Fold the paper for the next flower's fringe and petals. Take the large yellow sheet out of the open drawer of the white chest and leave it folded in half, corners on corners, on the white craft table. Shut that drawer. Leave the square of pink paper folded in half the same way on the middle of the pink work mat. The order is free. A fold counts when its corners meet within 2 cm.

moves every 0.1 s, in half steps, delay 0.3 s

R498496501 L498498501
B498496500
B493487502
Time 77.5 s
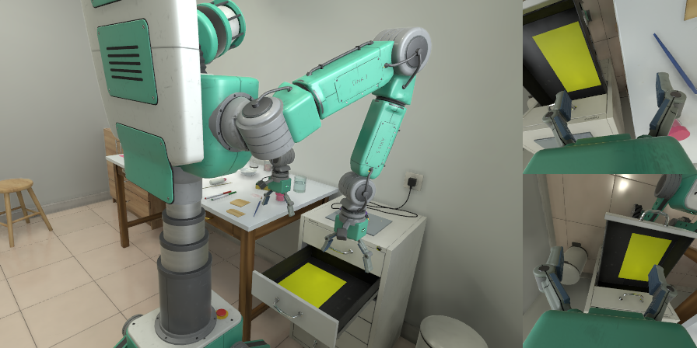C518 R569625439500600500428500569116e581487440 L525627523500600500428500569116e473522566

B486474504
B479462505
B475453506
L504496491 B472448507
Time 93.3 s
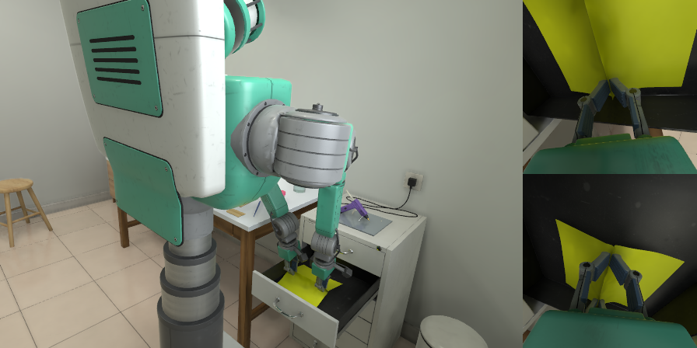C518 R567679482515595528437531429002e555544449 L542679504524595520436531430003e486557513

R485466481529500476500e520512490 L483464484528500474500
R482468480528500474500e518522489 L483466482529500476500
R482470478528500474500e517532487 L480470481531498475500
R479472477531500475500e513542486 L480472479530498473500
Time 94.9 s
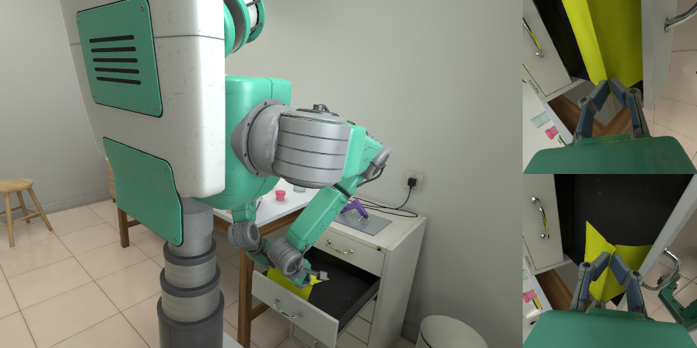C518 R547659459538576552449564443002e571548440 L522659481547577544448564443003e486556513

R473498468472502526500 L471496469472500526500e501462512
R473500470472500526500 L472498472472500526500e497468513
R476502473470500527500 L475500476471500529500
R479508477472500526500 L477508477472500526500
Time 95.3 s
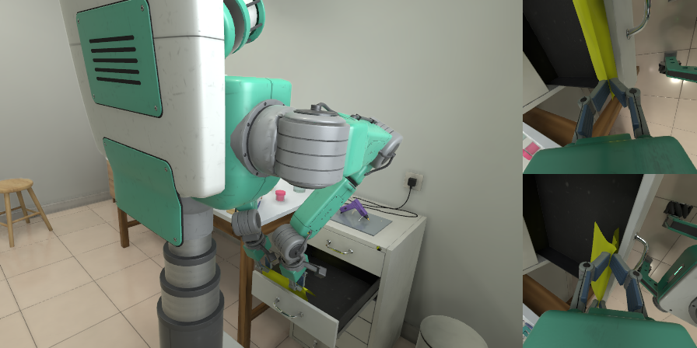C518 R541658452522591535439541432002e576540439 L516658474531591527439541432003e484550518

R481518476475502523500 L478518479475498523500
R485528481481502520500 L483526484478498518500
R491532490484500517500 L491530490483500515500
R497526497489500511500 L497526497488500509500
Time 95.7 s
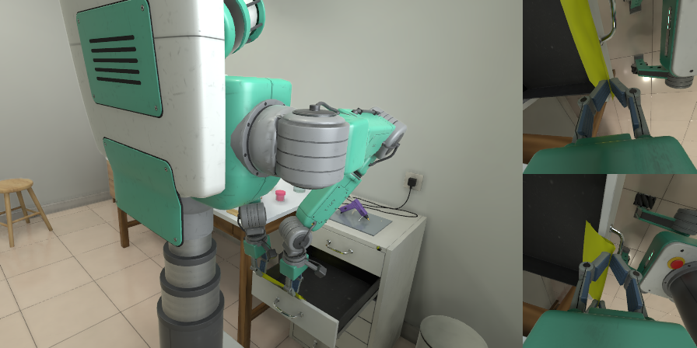C518 R535660446503599513434512426002e577534439 L510660468512599506433512426003e484546520

hold
hold
R500498500
hold
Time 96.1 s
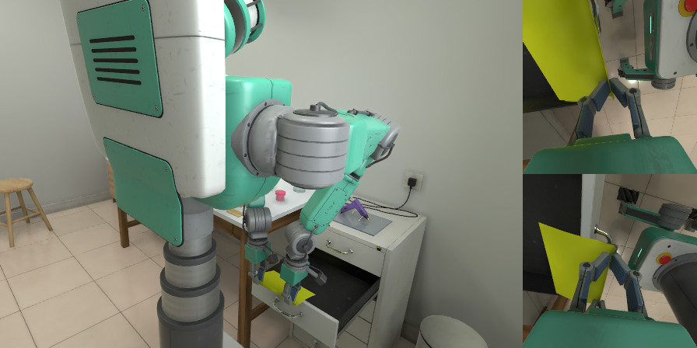C518 R534665445495600505433501426002e574535440 L509665467504600497433501426003e483548520

hold
L498498501
L498500501
hold
L498498501501500502500
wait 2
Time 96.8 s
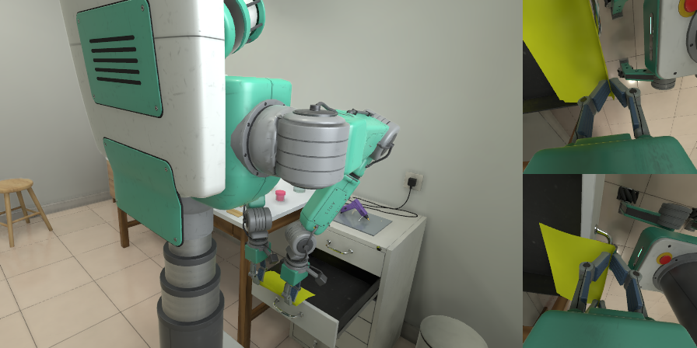C518 R534665445495600505433501426002e574535440 L509666467505600497433501426003e483548520

L498498499500500500513
hold
hold
L498498501
hold
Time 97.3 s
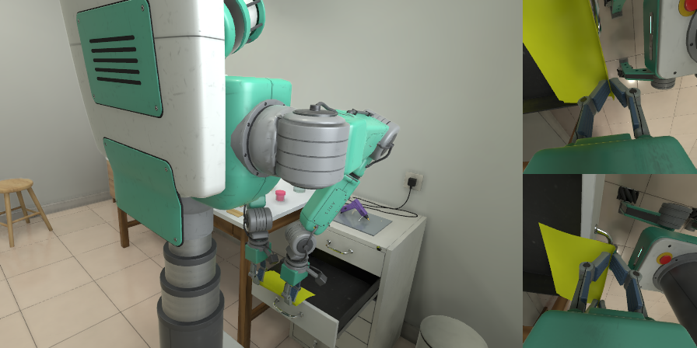C518 R534665445495600505433501426002e574536440 L509666467504600497433500426003e483548520

hold
hold
hold
hold
hold
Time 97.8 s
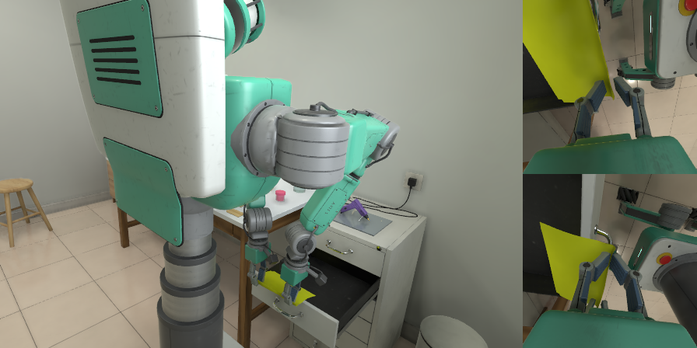C518 R534665445495600505433501426002e574535440 L509666467504600497433500426016e483548520

R501498498
R511496489
R524494475e530500479
R548490456e555494460
R567484442e568486446 L499496496502500499491
R573460447e564460447 L494496485506500498500
R569438458e548430454 L489498474514500498484
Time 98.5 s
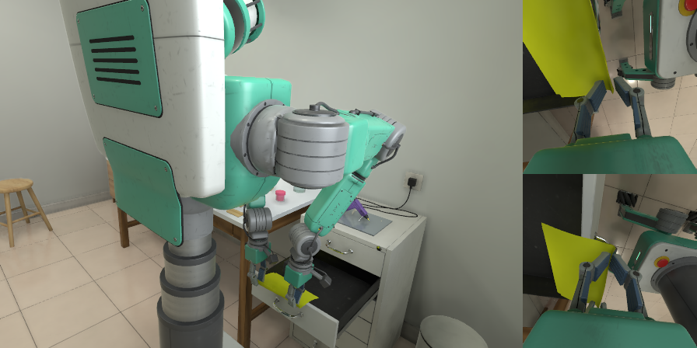C518 R538665441495600505433501426002e577535438 L509666467504600497433500426016e483548520

R565418474e526404466 L488522478521500492500
R560410484498500501500e509392473 L497544490525500485500
R559408488e497386474 L520540521522500482500
R559408490e485388475 L545520550518500483500
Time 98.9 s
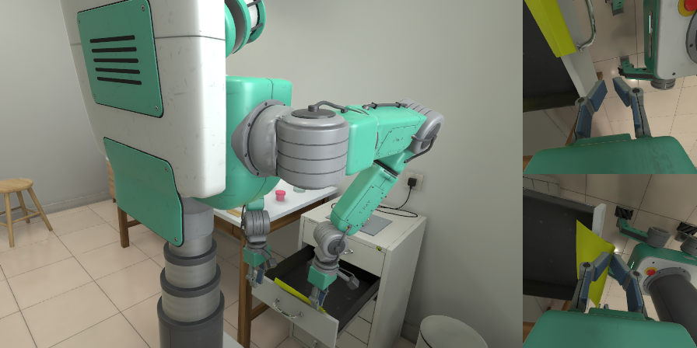C518 R553655431495600506433501426002e591527427 L508666464505600504433506426005e485549517

R564410493501500498500e480392472 L560506569517500485500
R569414496505500495500e480402466 L563502572515500486500
R576422498508500492500e487416454 L569502579515500486500
R581426501509500489500e492428446 L566500575515500486500
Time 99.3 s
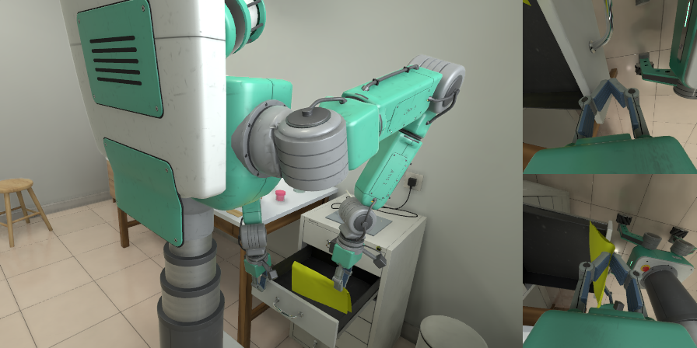C518 R567636429495600506433501426002e592504419 L514673470516597518435525428000e487557512

R583428502511500487500e492434442 L566500573515500486500
R583428502513500486500e491442444 L564500574515500486500
R583430502513500486500 L564498574515500486500
R586430504513500486500 L563498572515500488500
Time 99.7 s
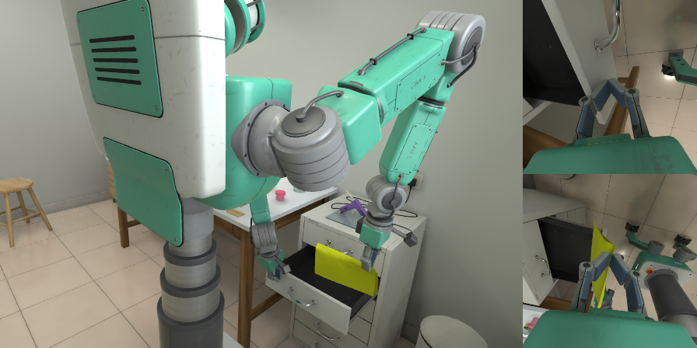C518 R584620428501599512433510426002e590484408 L528674486526592529438539432000e487556512

R586430504513500488500 L563498572515500486500
R584430504513502488500 L563498572515500486500
R584430504513502486500 L563498570515500486500
R584430504513500486500 L560498569515500486500
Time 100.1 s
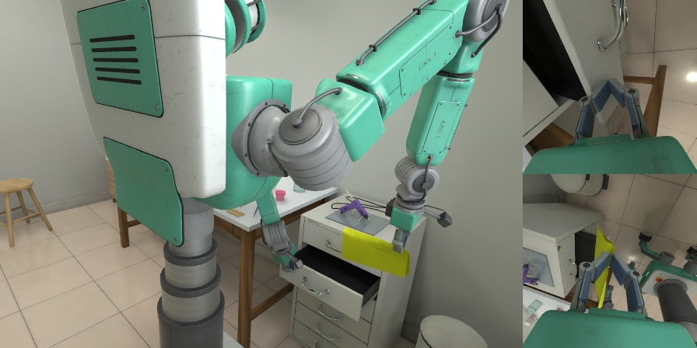C518 R602605429510597522435523428002e588472396 L542675501535585539443552437000e487558511

R586430504513500486500 L548498555513500488500
R586430504515500486500 L536498542510500491500
R582430503515500488500 L527498532505500495500
R575434502511500489500 L524496529503500495500
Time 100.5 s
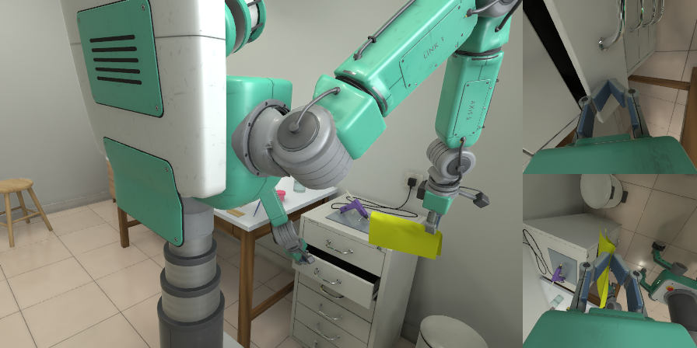C518 R621591430519593531437536431002e585465384 L555675516543577548448564443000e487563508

R559448503508500492500 L521496525503500495500
R538466502506500492500 L518496522503500497500
R517482502 L509496512
hold
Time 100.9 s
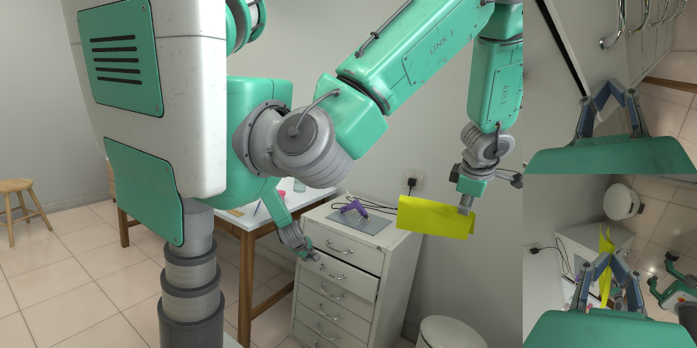C518 R638577430526588540441547435002e585462374 L562675523546573551451568446000e487567505

hold
hold
R496496499
hold
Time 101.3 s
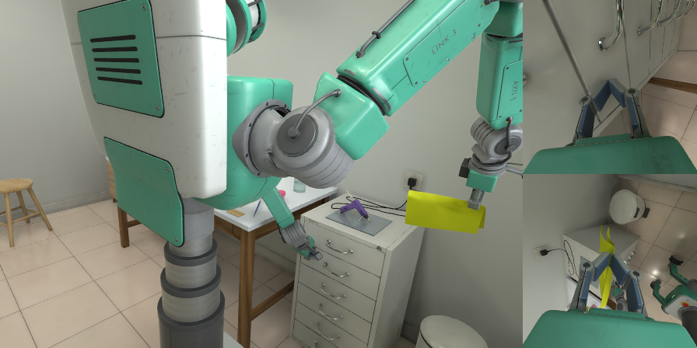C518 R642574431528586542442550436002e585462372 L564675525546572552452569447000e487569503

R496496499
R494496500
hold
hold
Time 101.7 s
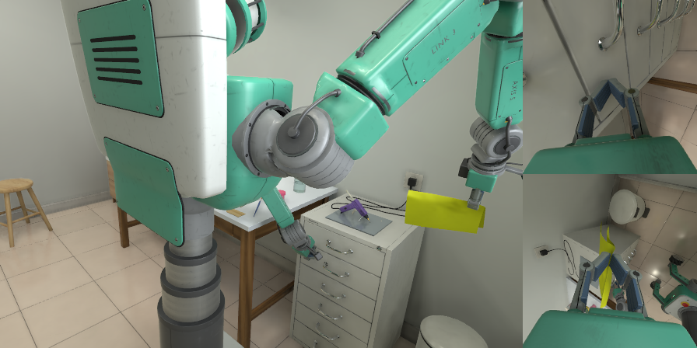C518 R642574431528586542442550436002e585462372 L564675525546572552452569447000e487569503

hold
R498496501
L498496501
L495488497498498499510
L490474492493492496507
L482456488488484493510
L476438482481478493500
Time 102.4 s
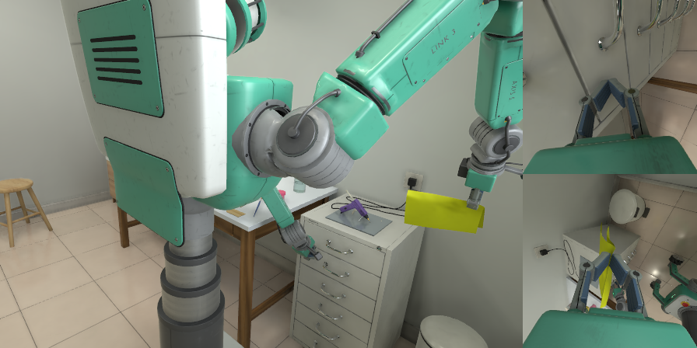C518 R642574431528586542442550436002e585461372 L564675525546572552452569447000e487569503

L473426476477474492517
L471420477476470490500
L470420475476470490508
L470422475477472492500
